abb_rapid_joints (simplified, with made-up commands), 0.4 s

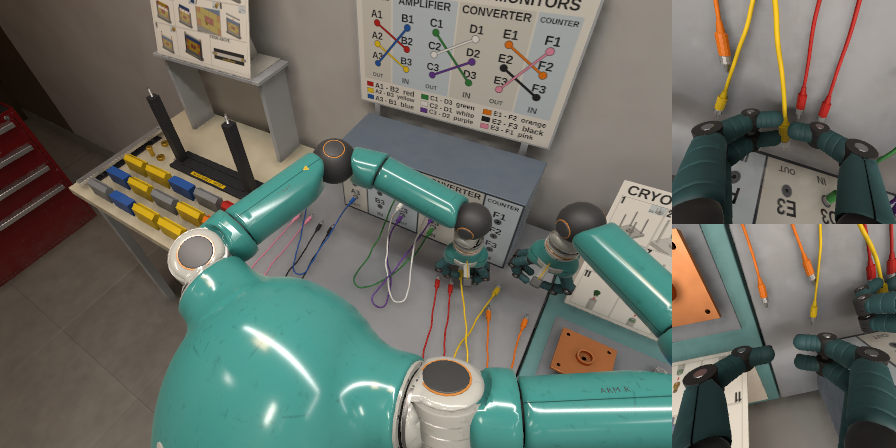R joints 96 90 -62 115 96 -80 -33, 490 -284 101, 13 10 -99, 11 99 11, 18, tips 0 -18 129, 12 17 131, -12 18 130. L joints 127 18 -90 81 93 -77 21, 466 -137 42, 13 1 -99, -35 94 -4, 4, tips 0 12 129, 12 -9 130, -12 -9 130. Torso joints 375. Base. Camera -114 -258 868, 52 43 -74, 55 -83 -10
T_ROB_R: MoveAbsJ [95.6,89.6,-61.8,115.4,96.1,-79.6,-33.0], v10, fine, tool0;
T_ROB_R: g_MoveTo 18.2;
T_ROB_R: Set_thumb [0.0,-18.0,129.2];
T_ROB_R: Set_index [11.5,17.1,130.5];
T_ROB_R: Set_middle [-11.5,17.5,130.4];
T_ROB_L: MoveAbsJ [127.0,17.6,-90.3,81.2,93.4,-76.6,21.2], v10, fine, tool0;
T_ROB_L: g_MoveTo 3.6;
T_ROB_L: Set_thumb [0.0,11.7,128.7];
T_ROB_L: Set_index [11.5,-8.6,129.6];
T_ROB_L: Set_middle [-11.5,-9.4,130.3];
Set_torso [375.4];
Set_base [0.0,0.0,0.0];

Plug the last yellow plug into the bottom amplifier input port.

T_ROB_R: MoveAbsJ [96.0,78.1,-65.6,118.2,85.7,-81.8,-18.7], v200, fine, tool0;
T_ROB_R: g_MoveTo 18.0;
T_ROB_R: Set_thumb [0.0,-18.7,129.1];
T_ROB_R: Set_index [11.5,17.5,130.5];
T_ROB_R: Set_middle [-11.5,18.2,130.5];
T_ROB_L: MoveAbsJ [129.3,26.4,-91.2,95.2,95.1,-77.5,26.9], v200, fine, tool0;
T_ROB_L: g_MoveTo 0.0;
T_ROB_L: Set_thumb [0.0,-1.2,120.4];
T_ROB_L: Set_index [11.5,0.6,124.7];
T_ROB_L: Set_middle [-11.5,1.8,124.2];
Set_base [0.0,0.2,0.0];
